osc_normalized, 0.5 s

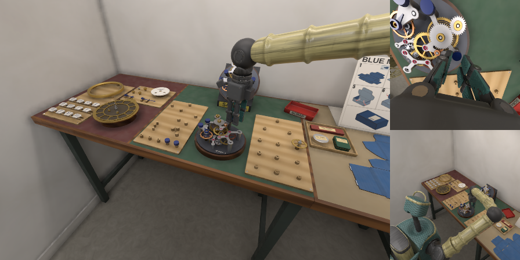R 712 -41 80, -1 0 -100, 84 -55 0, 23. Base. Camera 135 14 451, 78 14 -61, 17 -99 0

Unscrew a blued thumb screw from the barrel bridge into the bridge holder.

[0.057, 0.197, 0.003, 0.000, 0.000, 0.000, 0.60, 0.002, 0.000, -0.002]
